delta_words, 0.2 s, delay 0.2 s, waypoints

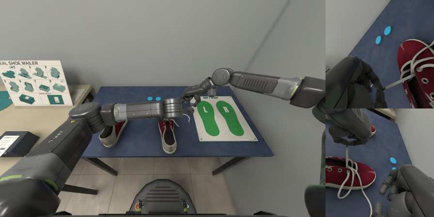R 141 444 410, -4 100 -8, -88 1 47, 6, tips 18 32 106, 18 62 108, 6 44 74, -10 40 66, -21 39 60. L -30 488 350, -30 95 -7, 20 0 -98, 0, tips 17 -39 107, 19 -52 108, 7 -44 67, -10 -42 60, -21 -40 54. Base. Head 0 46. Camera 602, 0 76 66, 100 0 0

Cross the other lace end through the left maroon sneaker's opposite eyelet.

R left 1 up 1 close 1t500500500i500500500m500500499r500501499l500500500 L left 52 up 34 near 15 tipleft 1t500496498i500504497m500500500r500500499l500500500 B500500500
